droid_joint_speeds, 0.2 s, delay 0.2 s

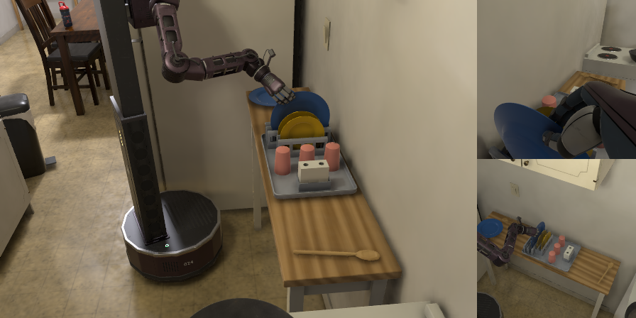R joints -21 47 15 105 -5 -67 127, 389 -535 212, 65 -17 -74, -17 -98 8, 5, tips 14 29 103, 18 48 105, 5 45 104, -10 43 101, -23 45 92. Torso joints 901. Base. Camera -336 -1769 871, 32 78 -54, 91 -41 -4

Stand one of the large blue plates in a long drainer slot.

[-0.42, -0.14, 0.22, 0.37, -0.29, 0.03, 0.10, 0.95, 0.000, 0.000, 0.000, 0.000, 0.000, 0.000, 0.000, 0.000, 0.000, 0.000, 0.000, 0.000, 0.000, 0.000, 0.000, 0.000, 0.000, 0.000, 0.00]
